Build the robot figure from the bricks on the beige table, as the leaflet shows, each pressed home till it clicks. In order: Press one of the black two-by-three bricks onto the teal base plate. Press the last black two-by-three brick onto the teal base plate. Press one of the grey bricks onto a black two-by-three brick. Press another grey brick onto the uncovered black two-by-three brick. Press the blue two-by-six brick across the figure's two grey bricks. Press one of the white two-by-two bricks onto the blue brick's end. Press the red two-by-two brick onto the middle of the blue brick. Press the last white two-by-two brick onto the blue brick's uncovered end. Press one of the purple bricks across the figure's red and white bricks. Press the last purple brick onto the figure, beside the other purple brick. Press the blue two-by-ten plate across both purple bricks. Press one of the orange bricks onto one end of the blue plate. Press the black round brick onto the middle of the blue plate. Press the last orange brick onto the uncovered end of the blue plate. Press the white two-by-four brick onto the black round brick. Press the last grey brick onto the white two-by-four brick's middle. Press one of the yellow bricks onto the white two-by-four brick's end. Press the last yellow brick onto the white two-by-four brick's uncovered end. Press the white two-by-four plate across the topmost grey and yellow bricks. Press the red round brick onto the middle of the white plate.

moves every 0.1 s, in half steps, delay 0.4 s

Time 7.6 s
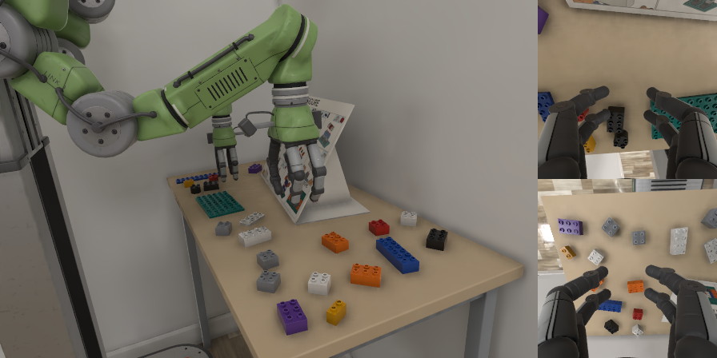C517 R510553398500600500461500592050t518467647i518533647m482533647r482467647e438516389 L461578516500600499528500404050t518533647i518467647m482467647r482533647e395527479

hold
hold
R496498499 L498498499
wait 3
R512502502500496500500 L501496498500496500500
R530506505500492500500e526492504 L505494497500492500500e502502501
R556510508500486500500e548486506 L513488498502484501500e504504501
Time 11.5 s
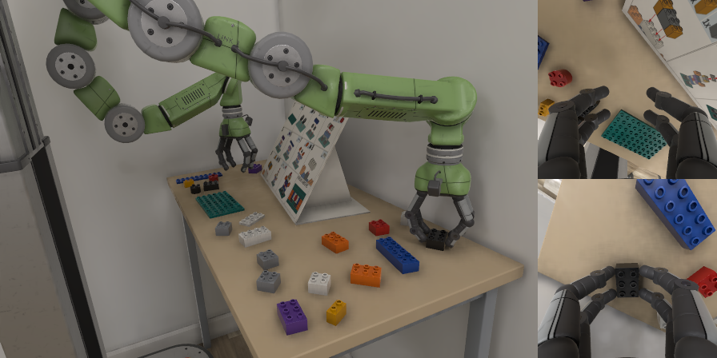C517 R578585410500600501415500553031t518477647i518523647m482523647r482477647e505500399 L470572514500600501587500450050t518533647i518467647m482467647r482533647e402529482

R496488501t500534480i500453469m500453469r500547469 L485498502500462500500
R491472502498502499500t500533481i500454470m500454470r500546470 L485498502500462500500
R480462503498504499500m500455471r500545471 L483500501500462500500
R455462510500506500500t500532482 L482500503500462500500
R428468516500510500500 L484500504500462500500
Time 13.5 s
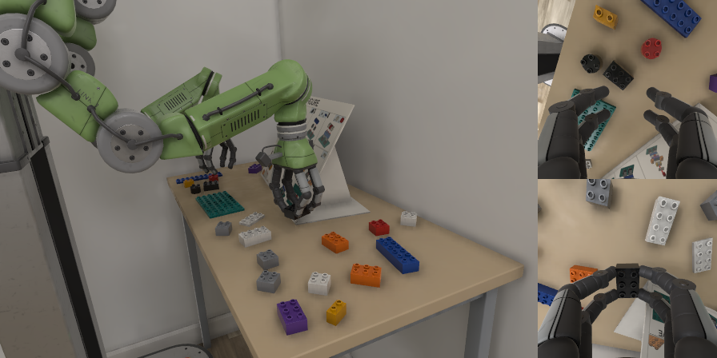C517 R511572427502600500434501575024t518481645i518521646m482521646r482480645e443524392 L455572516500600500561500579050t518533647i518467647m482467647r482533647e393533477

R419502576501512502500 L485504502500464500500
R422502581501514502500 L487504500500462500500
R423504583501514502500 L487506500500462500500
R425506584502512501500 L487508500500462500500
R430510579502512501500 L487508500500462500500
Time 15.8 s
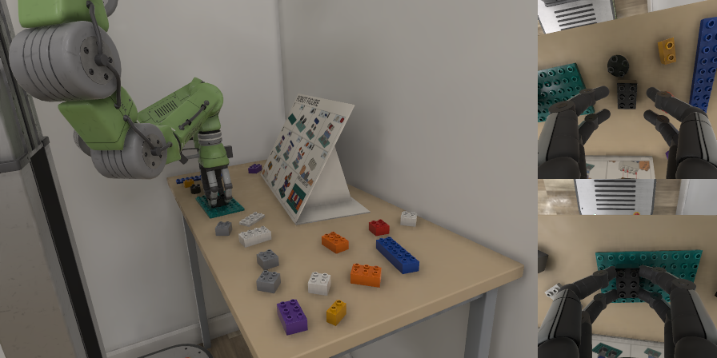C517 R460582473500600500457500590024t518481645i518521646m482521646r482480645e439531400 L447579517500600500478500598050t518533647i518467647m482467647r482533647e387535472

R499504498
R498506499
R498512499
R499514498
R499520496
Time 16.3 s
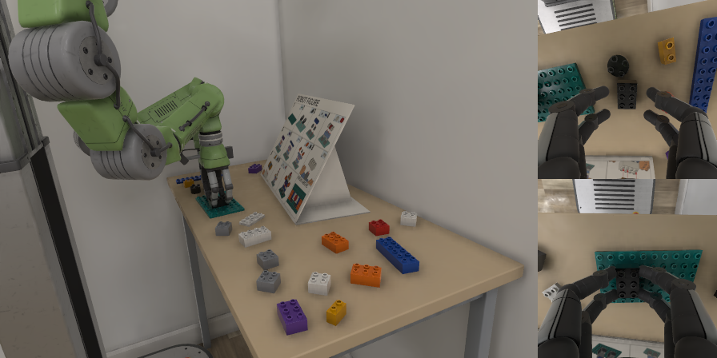C517 R460582473500600501456499590024t518481645i518521646m482521646r482480645e439531399 L447579517500600500478500598050t518533647i518467647m482467647r482533647e387535472

R499526498t500531483r500544473 L500500500500498500500
R499522496
hold
hold
R499510496t500517493i500474489m500474489r500526489 L500516500t500495500i500505500m500505500r500495500
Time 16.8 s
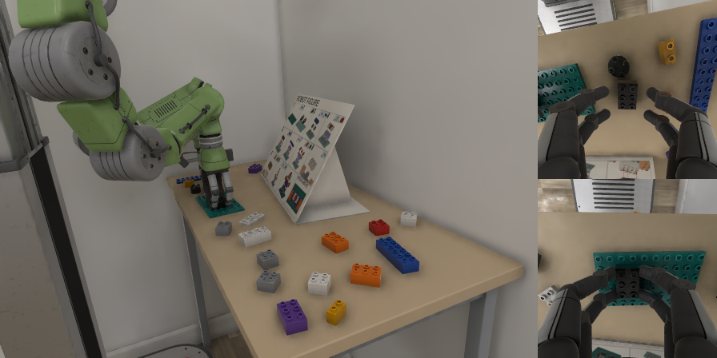C517 R460584473500600502457498590024t519480645i518521645m482520645r482480645e439531399 L447579517500600500478500598050t518533647i518467647m482467647r482533647e387535472

R499500496t500501500i500499500m500499500r500501500 L500532500
R499500496t500499500i500501500m500501500r500499500 L500530500t500495500i500505500m500505500r500495500
Rt500499500r500499500 L501518498t500495500i500505500m500505500r500495500
R499500498t500498500i500501500m500501500r500499500 L499508498t500495500i500505500m500505500r500495500
R499498498t500498500i500501500m500501500r500498500 L499502498t500495500i500505500m500505500r500495500
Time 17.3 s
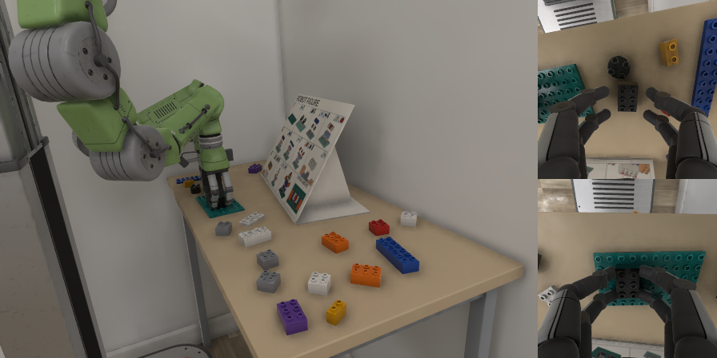C517 R460584473500600502457499590025t519480645i518521646m482521646r482480645e439532399 L446581517500600500477500597045t518530647i518469647m482469647r482531647e387536472

R499492498t500497500i500502500m500502500r500497500 Lt500495500i500505500m500505500r500495500
R501482498t500498500r500498500 Lt500495500i500505500m500505500r500495500
R501466498500504500500t500499500i500502500m500502500r500498500 Lt500499500i500501500m500501500r500499500
R500454494500508500500t500499500i500502500m500502500r500498500 Lt500486495i500520493m500520493r500480493
R505448483500510500500t500498501m500502501 L499496498t500474488i500537481m500537481r500463481
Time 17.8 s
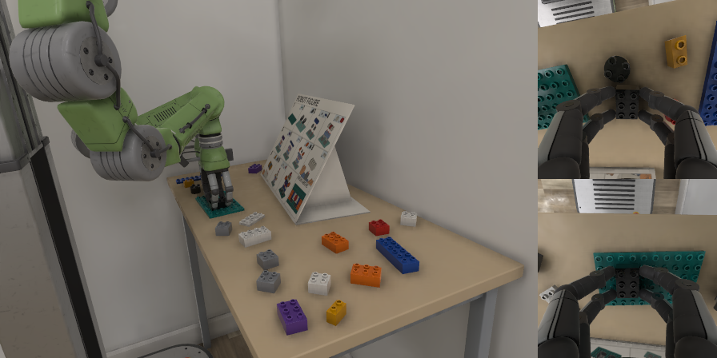C517 R460583473500600501456499590032t519476645i518524646m482524646r482476646e439531399 L447585517500600500477500597030t518523647i518476647m482477647r482523647e386536471

R512450472500512500500i500502501m500502501r500498501 L499488498t500465480i500548469m500547469r500453469
R518460460498514499500t500498501 L499470496500498500500i500546470m500546470r500454470
R522466446498516499500m500501500 L500454492500494500500t500467481r500455471
R529472431498518499500 L504450480500492500500t500468482
R536478421498520499500 L506454466500490500500
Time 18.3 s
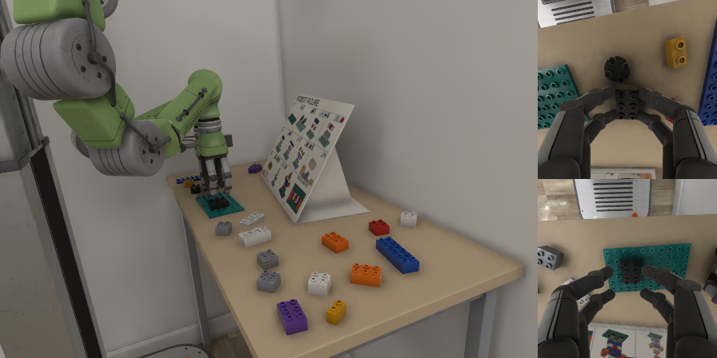C517 R461572471500600502462498593037t519474646i518527646m482527646r482473646e439529399 L447584517500600500477500597025t518520646i518479646m482479646r482520646e386536471

R538486413498522499500 L511466451499490502500
R540490408498524499500e468486453 L513482435499490502500
R542496408498524499500e463482462 L518500420500486500500
R538502413498524499500e464490473 L519514410500484500500e476502516
R531512430498520499500 L515526421498486499500
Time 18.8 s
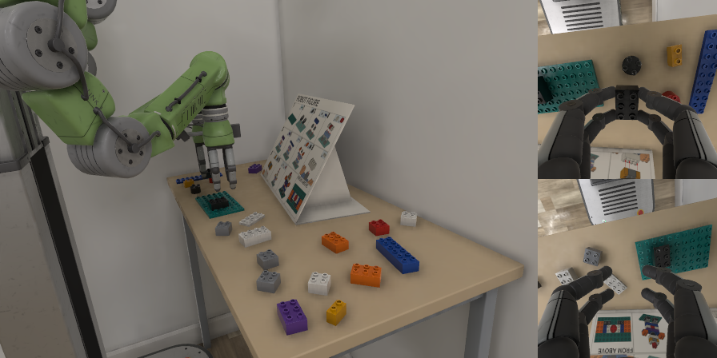C517 R469564454500600502478498598040t519472647i518528647m482528647r482472647e436526389 L448573512501600500471500596024t518519646i518479646m482479646r482520646e386535472

R524522449498514499500 L513532441498490499500
R513526470496508499500 L508534467498494499500
R506522487498504499500 L504530487
R502514494 L501520496
L498510499499498498500
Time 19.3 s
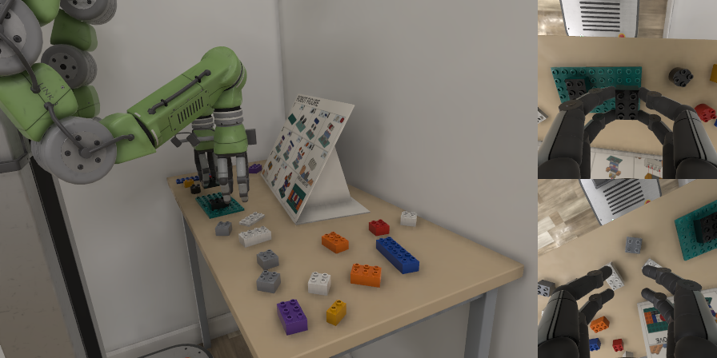C517 R479565432500600502498498600040t519472647i518528647m482528647r482472647e427524380 L452576491499600501459499591024t518519646i518479646m482479646r482520646e381535476

hold
L498502499
hold
L500500500
hold
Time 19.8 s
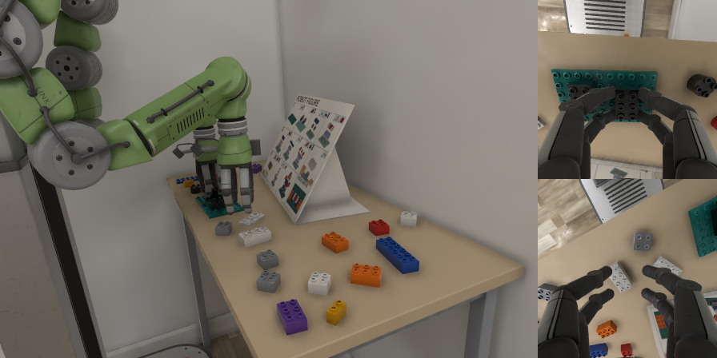C517 R481569429500600501501499600040t519472647i518528647m482528647r482472647e425526379 L453581488500600500457500590024t518519646i518479646m482479646r482520646e379536477

hold
L499500498498502499500
L497502495
L497504497
L498504499500502500500
L500504500
L500506500
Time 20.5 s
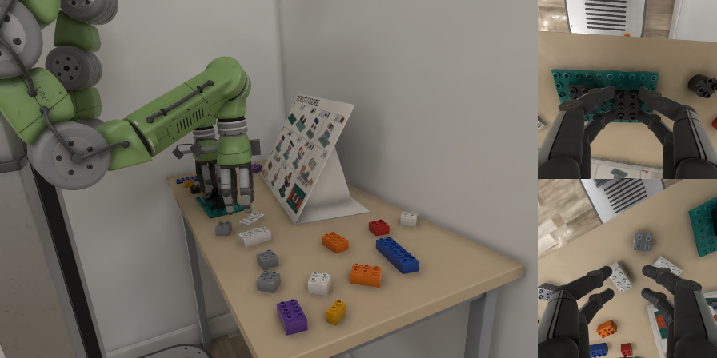C517 R481569429500600501501499600040t519472647i518528647m482528647r482472647e425526379 L453582488500600500457500590024t518519646i518479646m482479646r482520646e379536477

L500510500
L498514499
L498520499
L498526499
R501500502
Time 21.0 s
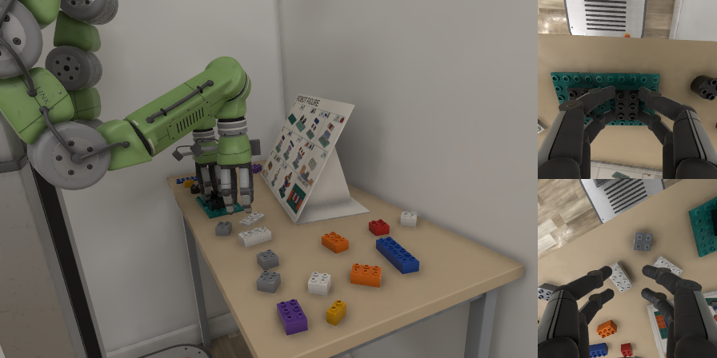C517 R481569429500600501501499600040t519472647i518528647m482528647r482472647e425526379 L453583487500600500458501591024t519519646i518479646m482479646r482520646e378536477

hold
hold
R506494500500504500500 L498510501t500475488i500536481m500536481r500464481
R512488495500512500500 L498500499t500491497i500514496m500514496r500486496
R527492487498520499500 L498500499t500501500i500501500m500500501r500500501
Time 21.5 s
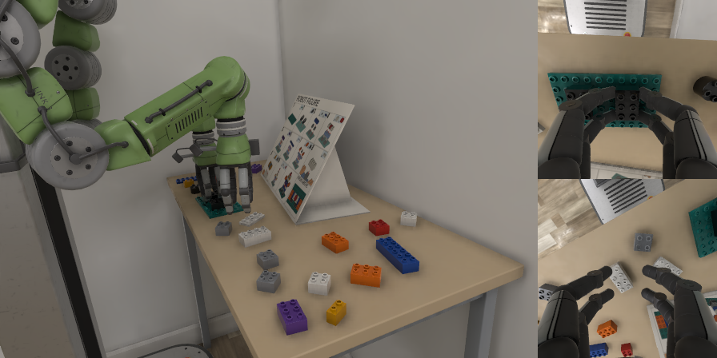C517 R480569429500600501501499600040t519472647i518528647m482528647r482472647e425526379 L453584487501600500458501591024t519520645i518479645m482480645r482520645e378535477

R540500479498528499500 Lt500501500i500499500m500499500r500501500
R548510473500534500500 L498500501t500501500i500499500m500499500r500501500
R546518466500536500500 L498498499t500502499i500499499m500499499r500501499
R538520457500536500500 L500492500t500503500i500498500m500498500r500503500
R528522450498538499500 L500484500t500503500i500498500m500497500
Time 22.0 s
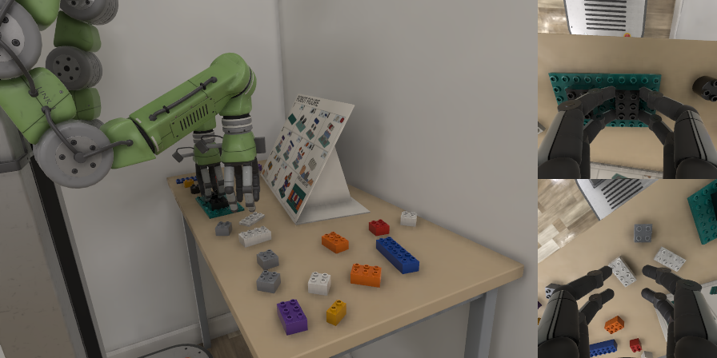C517 R484568428500600501510499600040t519472647i518528647m482528647r482472647e426525380 L453584487500600500458501591027t519521646i518478646m482479646r482521646e378536477

R515522444498538499500 L499468496500498500500t500501500i500498500
R504518439499536498500 L502456488500496500500t500501500i500498500m500498500r500502500
R497514439499536498500 L508460465500494500500t500502501i500498500m500498500r500502500
R496512436498538499500 L517468443500492500500r500502500
R498508437500536500500 L524480421499490502500t500502501i500498501
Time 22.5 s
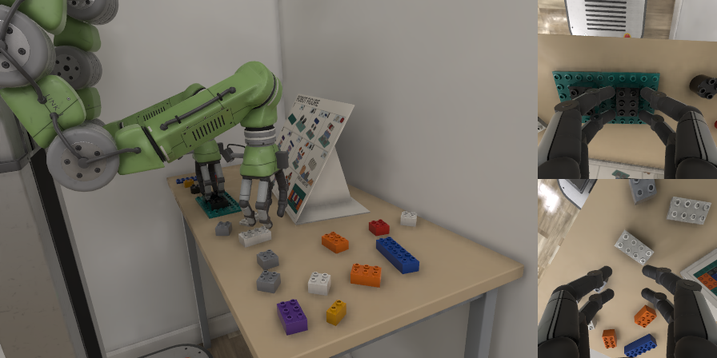C517 R495573416500600500546500589040t519472647i518528647m482528647r482472647e427528385 L453581487500600500458501591034t519525645i518475646m482475646r482525646e378535477

R500504437500536500500 L529490404499488502500
R501500435498538499500 L533496395500486500500m500499500
R500500437498536501500 L533498391498486499500r500501500
R500502444498532501500 L532500393498486499500
R500504452498528499500 L531504397498486499500
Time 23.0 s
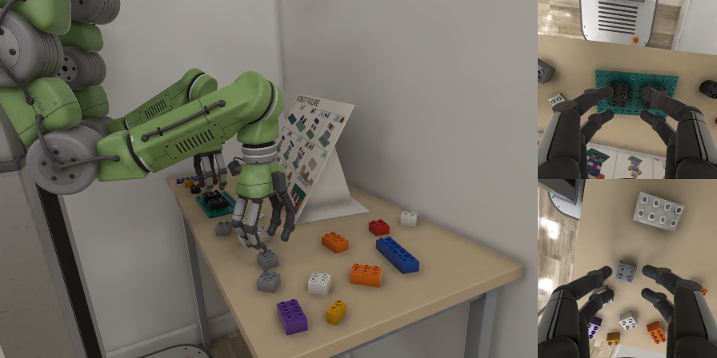C517 R495576400500600501571499570040t519472647i518528647m482528647r482472647e421529386 L456573475500600500453500588038t519527646i518473646m482473646r482527646e384536481

R499510468498518499500 L524512411498488501500
R499514483e501504502 L518520432496492501500e532492478
Re498500501 L511526462496494499500
L505526483
L501516496
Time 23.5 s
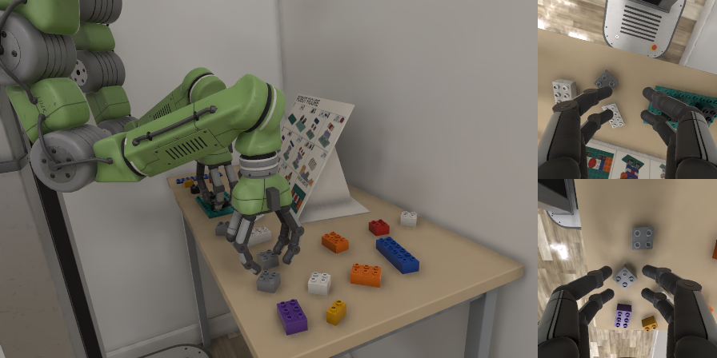C517 R496577384500600501590500544040t519472647i518528647m482528647r482472647e420530391 L465573447500600502441499581040t519528647i518472647m482472646r482528646e401537478

R498498501
L499500502
hold
L498502501t500497500i500503500m500502500r500498500
L498516501t500495500i500505500m500504500r500496500
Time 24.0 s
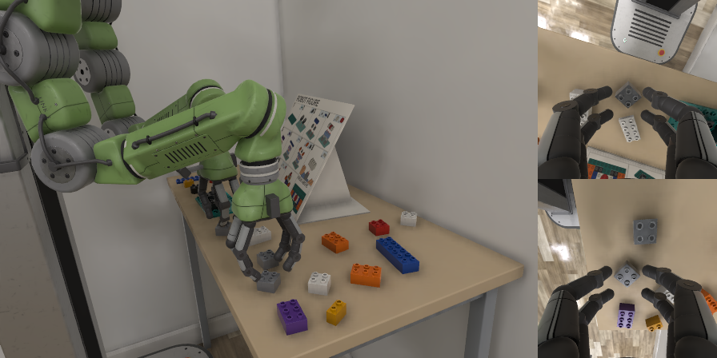C517 R496579382500600500591500542040t519472647i518528647m482528647r482472647e420530391 L469579436500600500438500578040t519528647i518472647m482472646r482528646e405537475

L495530503t500495500i500505500r500496500
L498530501t500495500i500505500m500504500r500496500
L498522501t500495500i500505500m500504500r500496500
Lt500495500i500505500m500504500r500496500
L498502501t500495500i500505500m500504500r500496500
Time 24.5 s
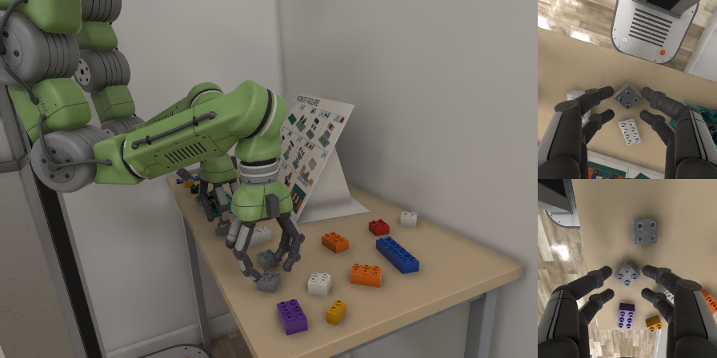C517 R496579382500600500591500542040t519472647i518528647m482528647r482472647e420530391 L468581437500600500438500578033t519524647i518475647m482474646r482526646e405537475

Lt500495500i500505500m500504500r500496500
Lt500495500i500505500m500504500r500496500
Lt500495500i500506500m500504500r500496500
Lt500495500i500506500m500504500r500496500
Lt500495500i500506499m500504500r500496500
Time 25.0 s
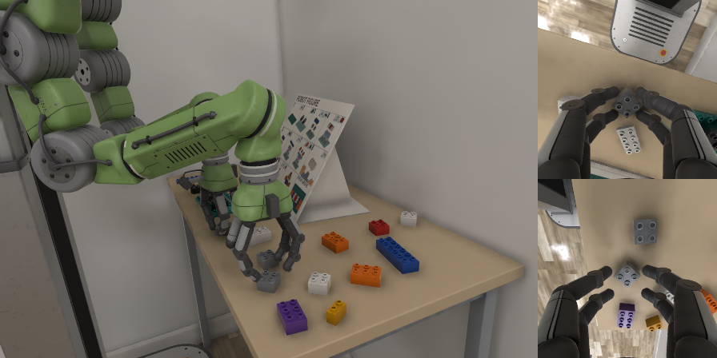C517 R496579382500600500591500542040t519472647i518528647m482528647r482472647e420530391 L468585437500600500438500578018t519516647i518482647m482480646r482520646e404537476

Lt500501500i500501500m500499501r500496501
L500496500t500498499i500503499m500501500r500499500
L499490502t500491496i500514494m500512495r500489495
L496474507500496500500t500483492i500524488m500523489r500479489
L493460517500492500500t500485493i500522490m500521491r500481491
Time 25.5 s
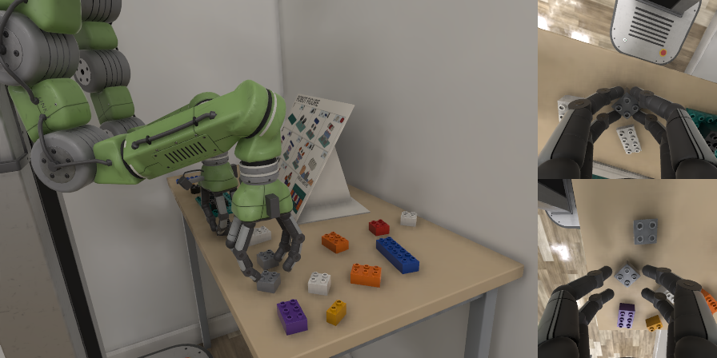C517 R496579382500600500591500542040t519472647i518528647m482528647r482472647e420530391 L468585437500600500438500578007t519511647i518488647m482484647r482515647e404537476

L489458538500486500500t499486493i500520490m500520491r500481491
L484464562500478500500t499485492i500522488m500523489r500478489
L479472585502474501500t499484491i500524486m500525487r500475487
L472480602502472501500i500526485m500527486r500473486
L470484608502468501500
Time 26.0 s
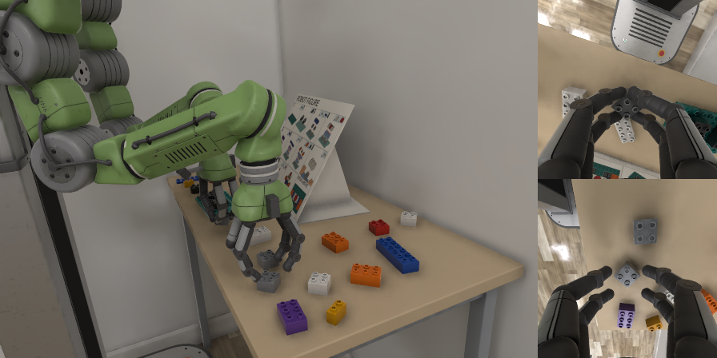C517 R496579382500600500591500542040t519472647i518528647m482528647r482472647e420530391 L467579439500600500434500575001t520508646i518491646m482487646r482513645e403537476

L470486608502468501500
L470488606502470501500
L472494600502472501500
L477506585504474501500
L482518566504480501500
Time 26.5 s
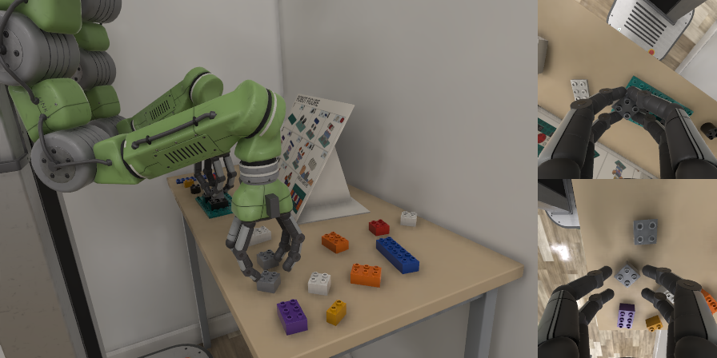C517 R496579382500600500591500542040t519472647i518528647m482528647r482472647e420530391 L461572465500600499417501556000t520506645i518492646m482487645r482513645e392536481

L490526541502488501500
L495526517502494501500
L499518504t498487494i501522489m501523489r501477489
L498510499t498490496i501518492m501518492r501482492
Li501518491m501519491r501482491
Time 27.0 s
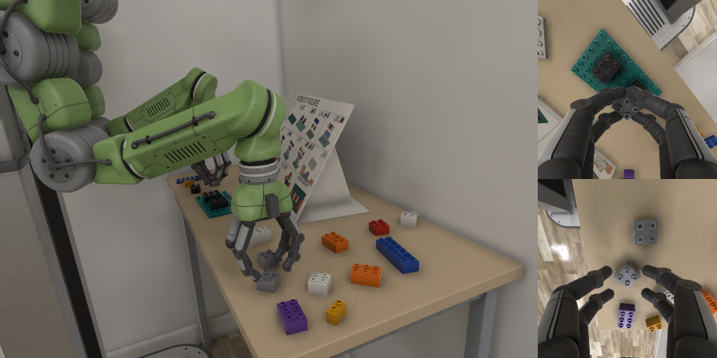C517 R495579382500600500591500542040t519472647i518528647m482528647r482472647e420530391 L455572486500600499407501537000t520507645i518492646m482487645r482513645e383535478

L498502499t498489495i501518491m501519491r501481491
Li501518491m501519491r501481491
L499500502
hold
Li501518491m501519491r501481491
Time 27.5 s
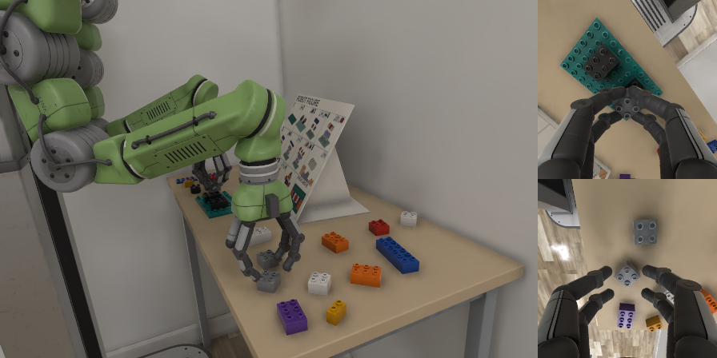C517 R496579382500600500591500542040t519472647i518528647m482528647r482472647e420530391 L455577488500600500406500534000t520508646i518491646m482487646r482513645e381536477

Li501518491m501519491r501481491
L499500498498500499500i501518491m501519491r501480491
L499502496i501518491m501519491r501480491
L499502498498500499500i502518491m501519491r501480491
L498502499i502518491m502519491r502481491
L498504499i502518491m502519491r502480491
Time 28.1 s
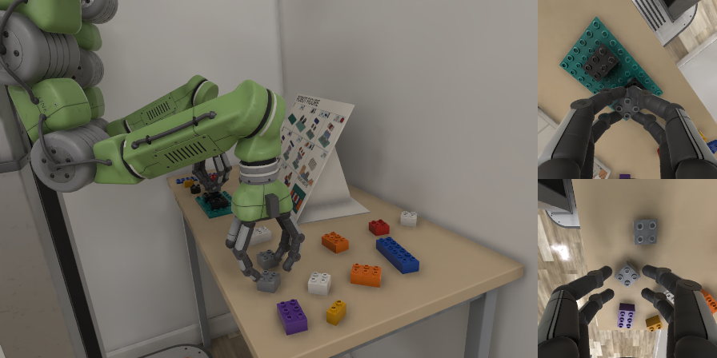C517 R496579382500600500591500542040t519472647i518528647m482528647r482472647e420530391 L455577488500600500406500534000t520508646i518491646m482487646r482513645e381536477

L498506499i502518491m502519491r502480491
L500510500i502518491m502519491r502480491
L500514500t498488494i502519490m502520490r502479490
L498518499t498486493i502521489m502523489r502476488
L498518499t497484491i502524487m502525487r502474486
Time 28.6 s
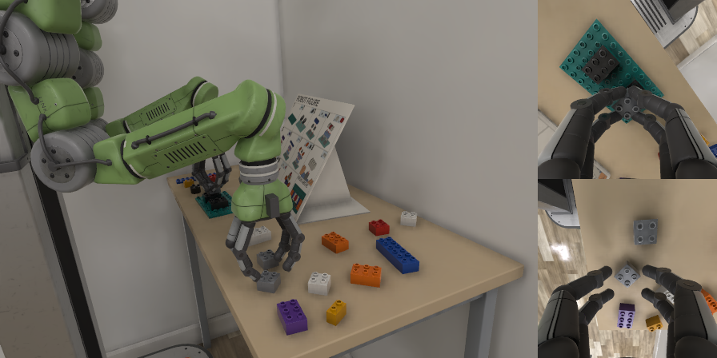C517 R496579382500600500591500542040t519472647i518528647m482528647r482472647e420530391 L454578488500600498406501534000t520508646i518491646m482487646r482513645e381536477

Lt497483491i502525486m502526486r502473486
Lt499483491i500526485m500526487r500474487
R502500501
hold
R502502501500502500500t500503500i500496500m500497500r500503500 Lt499487494i500520490m500520491r500480491
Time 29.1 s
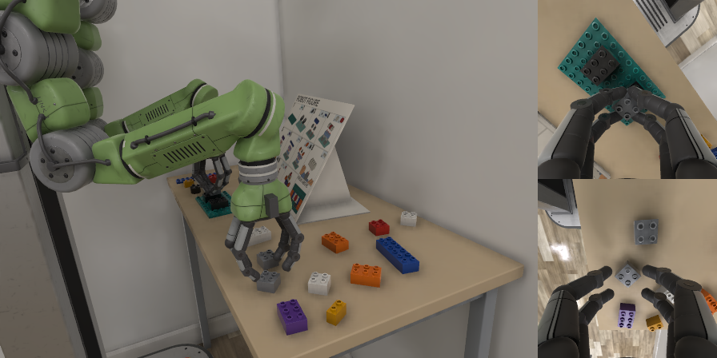C517 R495579382500600500591500542040t519472647i518528647m482528647r482472647e420530391 L454579488501600499406501534000t519507645i518492645m482487645r482513645e380536477

R499516502t500505500i500494500m500495500r500505500 L498506499t499495498i500507497m500507498r500493498
R499530502t500505500m500495500r500505500 L498500499t500501500i500499500m500499500r500500501
R499528502t500505500i500494500m500495500r500505500 L498500499t500501500i500499500m500499500r500501500
R498520499t500505500i500494500m500495500r500505500 Lt500502500i500499500m500499500r500501500
R498510499t500505500i500494500m500495500r500505500 L498500499t499502500i500498500m500498500r500502500
Rt500505500i500494500m500495500r500505500 L498498499t499508500i500493500m500494500r500506500
Rt500505500i500494500m500495500r500506500 L498492501t498516500i500485500m500486500r500514500
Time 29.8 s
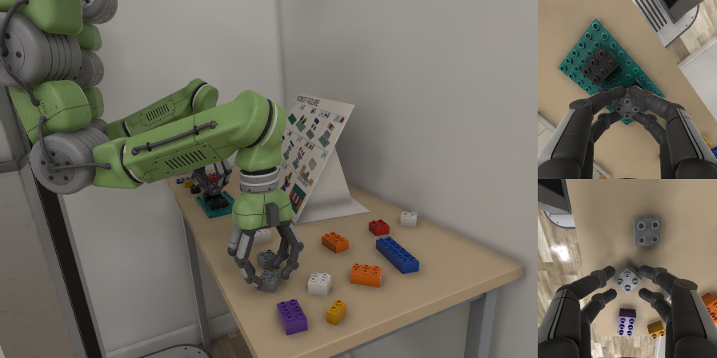C517 R495582382500600500591500541031t519477647i518523647m482524647r482476647e420531391 L454579488501600499406501534002t520508646i518491646m482486646r482514646e381536477

Rt500505500i500494500m500495500r500506500 L499482502t499520500i500479500m500481500r500519500
Rt500505500i500494500m500495500r500506500 L497468503t499516501m500485501
Rt500505500i500494500m500494500r500501500 L493458508500502500500m500493501r500507501
Rt500504498i500493497m500494497r500506497 L482458524t500503500i500497500m500499500r500501500
Rt500511494i500483491m500484492r500518491 L470464543502502501500m500501500r500498500
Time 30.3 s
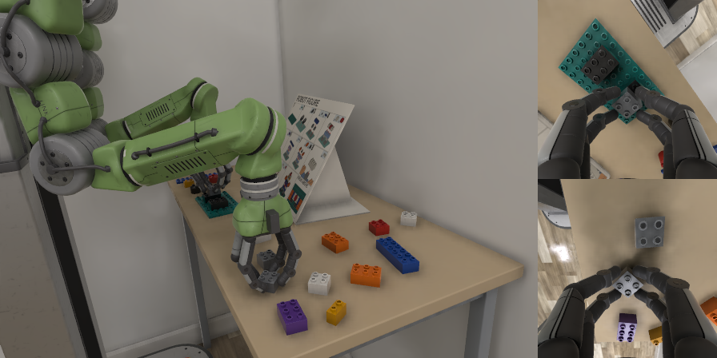C517 R495585382500600500591500541013t519485647i518514647m482516647r482484647e419531391 L454578488500600498406501534025t519521646i518480646m482476646r482524646e381536477

R498496499t500518490i500473484m500475486r500528485 L456474562502502501500r500498500
R500490500t500519490i500472484m500473485r500530484 L449482574501504502500
R498476506500496500500m500474486r500529485e502502501 L445492580e497470461
R495464515500492500500i500474485e501504498 L448500576502504501500e505474464
R493462538500488500500t499516492e501504496 L456510562e509488471
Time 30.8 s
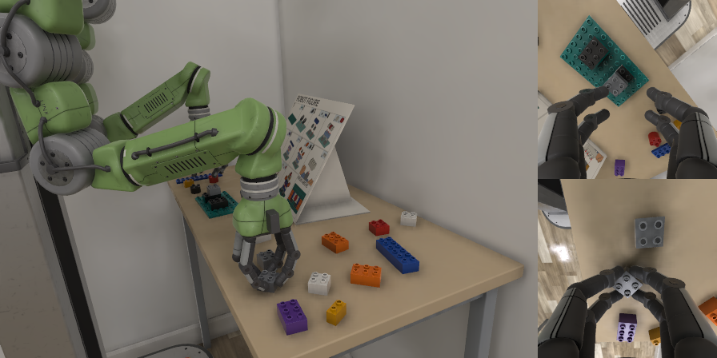C517 R495585382500600500591500541006t519488646i518510647m482513646r482487646e419531391 L451568493501600499406501535050t519533646i518467646m482466646r482534646e381533475

R490468562500484500500 L467520547504502501500
R485478583500480500500 L481524528
R481486597499478502500 L492524514
R481488605501476502500
R481490607502476501500 L500504500
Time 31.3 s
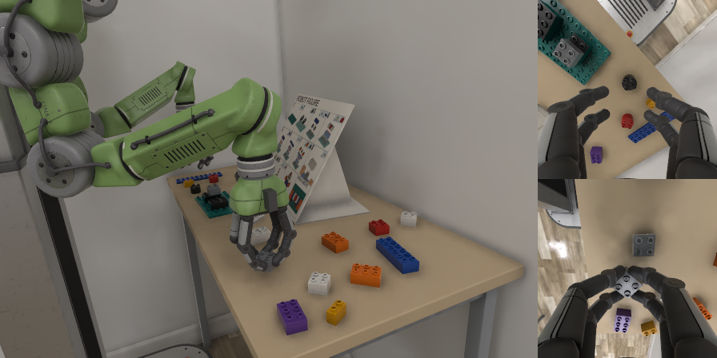C517 R494578386501600500589500546002t520491645i518509645m482512645r482488646e419531390 L437567513501600499408501538050t519533646i518467646m482467646r482533646e381528466

R477492606502476501500
R471492604504476501500 L500500500
R467492603504476501500
R463492602502476501500
R458490600502476501500
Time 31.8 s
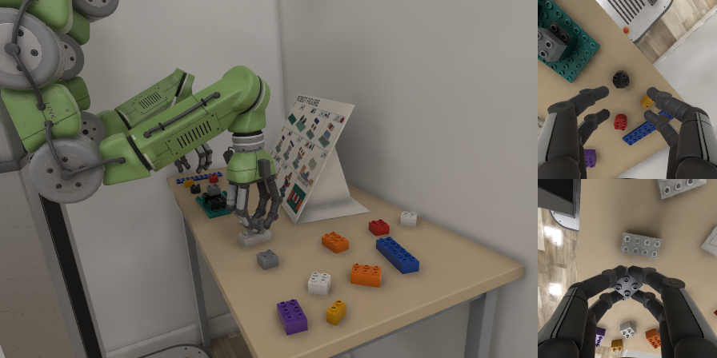C517 R489573415501600498576501565001t519492645i518509645m482511645r482488646e422532383 L435571517500600500408500539050t519533646i518467646m482467646r482533646e382529465

R454490599504476501500
R450492596504476501500
R447492595501474502500t498513493i501474486m501474486r501528485
R447494593501476502500
R450498589502478501500
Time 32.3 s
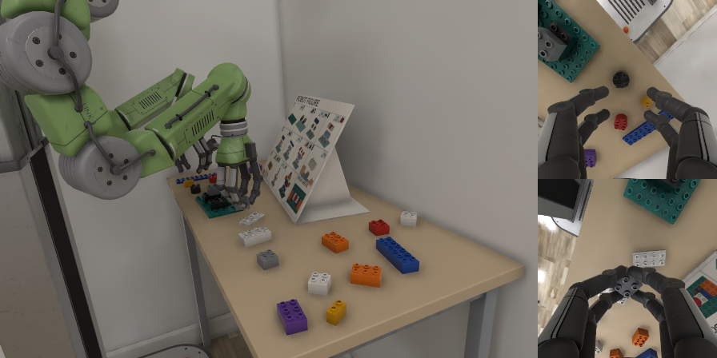C517 R480572440501600499561500579000t519493644i518508645m482511645r482488646e433533385 L435571517500600500408500539050t519533646i518467646m482467646r482533646e382529465

R457510573502480501500
R467520553501484502500
R483524530504490501500
R492524512504496501500
R497518503
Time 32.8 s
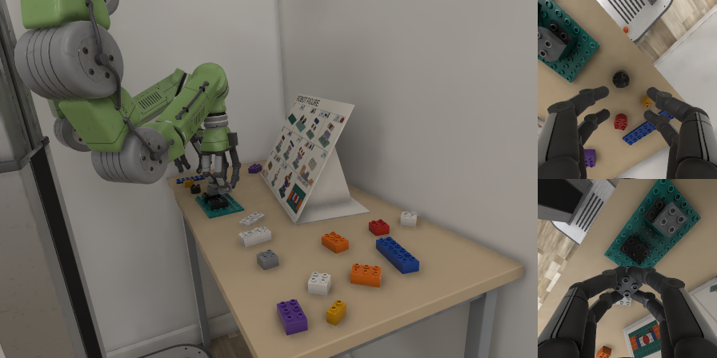C517 R466570466501600499542501591000t519493645i518508645m482511645r482487646e440532398 L435571517500600500408500539050t519533646i518467646m482467646r482533646e382529465

R501510498
Re499484496
Ri501475486m501474487r501529485
R499500498
hold
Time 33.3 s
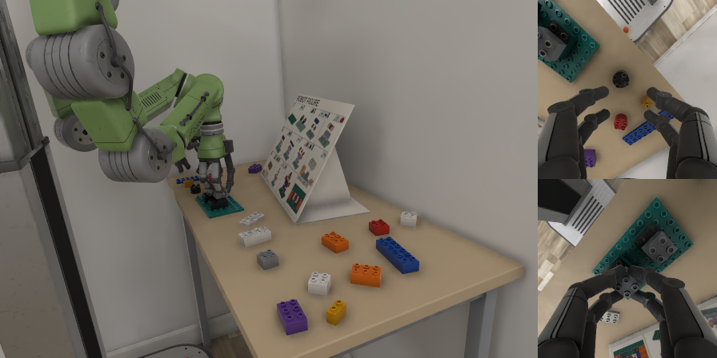C517 R461576474500600500535500594001t519492645i518508645m482511645r482488646e440534403 L435571517500600500408500539050t519533646i518467646m482467646r482533646e382529465

Rt498515492i501475486m501474486r501529484e500486500
Re500486500
Ri501475486m501474486r501529484
Ri501475486m501474486r501529484
Ri501475486m501473486r501529484
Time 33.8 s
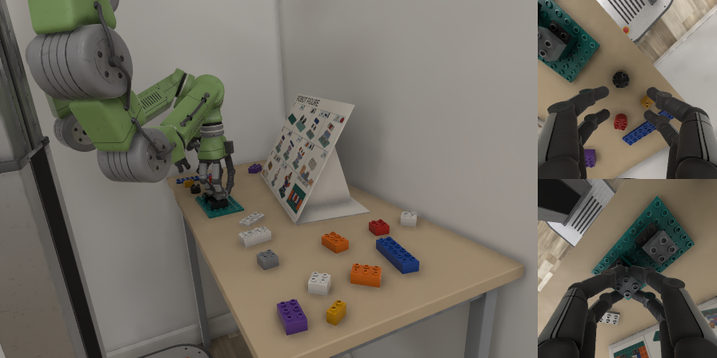C517 R462577474500600500535500594002t520491645i518509645m482512646r482488646e440533402 L435571517500600500408500539050t519533646i518467646m482467646r482533646e382529465

R498500501500504500500i501475486m501473486r501529484
R496502501498506499500i501475486m501473486r501529484
R496502499498504499500i502475486m502474485r502529484
R498502499500502500500i502475486m502474485r502529484
R498504499i502475486m502473485r502529484
R499506498i502475486m502474486r502529484
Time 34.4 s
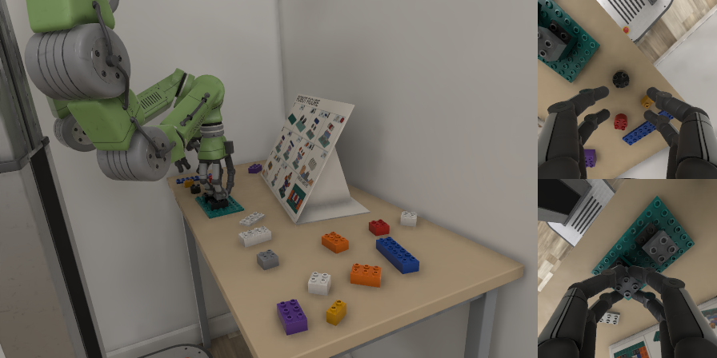C517 R462577474500600500535500594002t520491645i518509645m482512646r482488646e440533402 L435571517500600500408500539050t519533646i518467646m482467646r482533646e382529465

R501508498i502475486m502474486r502529484
R501514498i502475486m502474486r502529484
R499518496i502475486m502474486r502529484
R499522496t498516491i500474485r500528485
hold
